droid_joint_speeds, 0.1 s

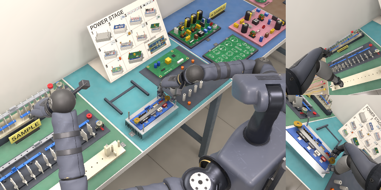R joints 66 43 -70 115 46 -76 51, 535 -115 78, 0 -1 -100, 95 30 0, 28, tips 15 25 125, 24 69 125, 6 68 125, -10 40 65, -22 39 59. L joints 98 67 -59 94 74 -97 30, 540 421 353, 0 0 -100, -99 -17 0, 96, tips 15 12 123, 21 -106 124, 4 -106 125, -13 -107 122, -28 -104 102. Torso joints 628. Base. Camera -208 688 1333, 49 -44 -75, -65 -76 1

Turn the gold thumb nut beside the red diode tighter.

[0.00, -0.01, 0.00, 0.00, 0.00, -0.01, 0.00, 0.80, -0.001, 0.030, 0.000, 0.000, -0.020, 0.000, 0.000, -0.025, 0.000, 0.000, 0.000, 0.000, 0.000, 0.000, 0.000, 0.00, 0.00, 0.00, -0.01, 0.00, 0.01, -0.01, 0.00, 0.000, 0.000, 0.000, 0.000, 0.000, 0.000, 0.000, 0.000, 0.000, 0.000, 0.000, 0.000, 0.000, 0.000, 0.000, 0.000, 0.000, 0.000, 0.00]
